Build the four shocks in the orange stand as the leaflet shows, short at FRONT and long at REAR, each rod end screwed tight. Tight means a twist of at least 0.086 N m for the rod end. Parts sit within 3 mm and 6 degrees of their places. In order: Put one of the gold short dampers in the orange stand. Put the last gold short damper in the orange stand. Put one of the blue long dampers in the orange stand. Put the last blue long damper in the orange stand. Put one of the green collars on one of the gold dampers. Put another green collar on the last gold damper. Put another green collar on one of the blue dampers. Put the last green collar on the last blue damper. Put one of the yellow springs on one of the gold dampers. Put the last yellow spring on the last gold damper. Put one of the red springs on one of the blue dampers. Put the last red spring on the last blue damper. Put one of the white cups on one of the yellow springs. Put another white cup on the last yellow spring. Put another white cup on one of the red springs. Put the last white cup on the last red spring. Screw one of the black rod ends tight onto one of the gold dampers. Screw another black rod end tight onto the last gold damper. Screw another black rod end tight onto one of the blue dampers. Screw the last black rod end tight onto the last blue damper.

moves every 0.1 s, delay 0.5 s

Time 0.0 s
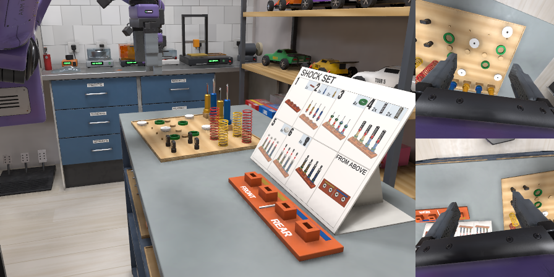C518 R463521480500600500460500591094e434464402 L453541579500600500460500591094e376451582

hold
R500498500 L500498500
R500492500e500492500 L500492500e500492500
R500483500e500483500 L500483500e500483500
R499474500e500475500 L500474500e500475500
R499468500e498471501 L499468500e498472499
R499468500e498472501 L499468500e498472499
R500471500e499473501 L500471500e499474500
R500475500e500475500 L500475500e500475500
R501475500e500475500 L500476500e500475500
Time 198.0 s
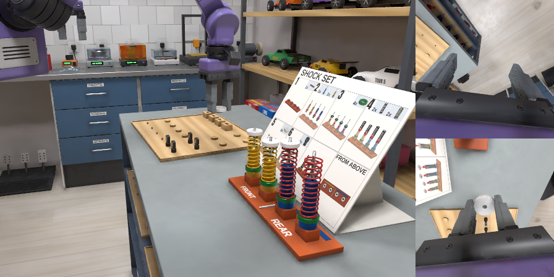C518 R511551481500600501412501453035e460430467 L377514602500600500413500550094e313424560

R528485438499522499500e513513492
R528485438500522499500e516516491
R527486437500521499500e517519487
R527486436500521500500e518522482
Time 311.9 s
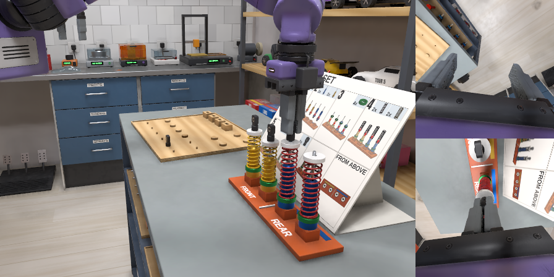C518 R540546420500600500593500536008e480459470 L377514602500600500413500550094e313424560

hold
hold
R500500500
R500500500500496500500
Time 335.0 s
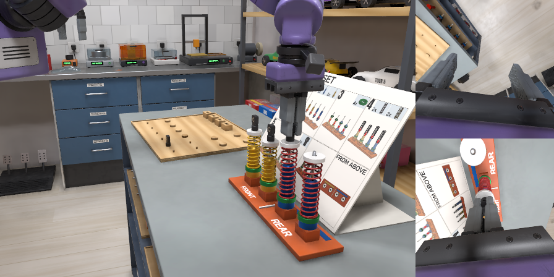C518 R540547420500600500405501469008e477451459 L377514602500600500413500550094e313424560

R500500500500569500500e504508515
R500500500500573500500
R500499500500574501500
R500499500500575501500e504510513
R500499499500575500500
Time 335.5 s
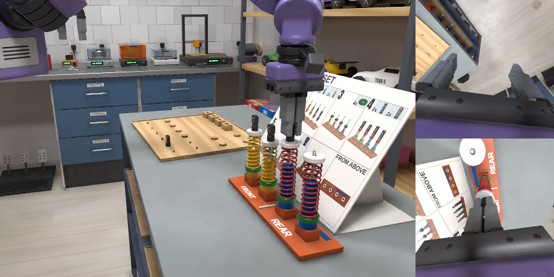C518 R540547420500600500401500483008e478452460 L377514602500600500413500550094e313424560

R499499499499575500500
R499500500499575500500
R499500500499575501500e503509509
R499500499500575501500
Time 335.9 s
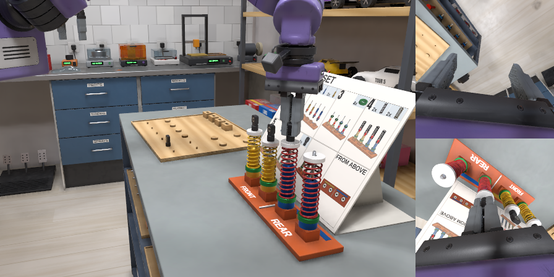C518 R540547420500600500423500564008e479455464 L377514602500600500413500550094e313424560

R499499499500572501500
R499499499500558500500e502506506
R499499500500543500500
R499499500500531500500
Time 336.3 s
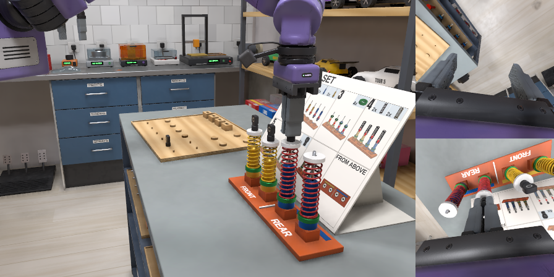C518 R540547420500600500503500600008e480457468 L377514602500600500413500550094e313424560

R499500500499526501500
R499500500500525501500
R499500500500523501500
R499499500500516500500
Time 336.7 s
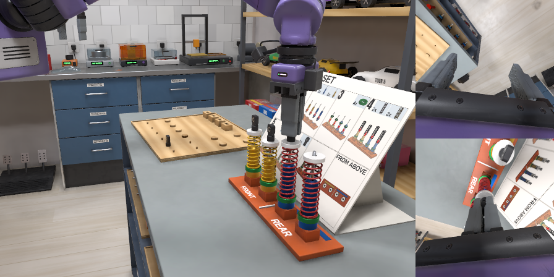C518 R540547420500600500573500568008e481459470 L377514602500600500413500550094e313424560

hold
hold
hold
hold
